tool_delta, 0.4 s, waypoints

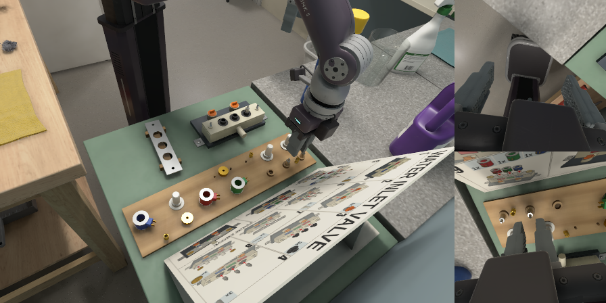R 207 447 367, -1 100 1, -85 -1 -53, 17. L 227 350 748, 0 100 0, -49 0 -87, 94. Base. Camera 536, 9 79 60, 99 -11 0

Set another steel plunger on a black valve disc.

R502499555500501500500 L500500500 B500500500
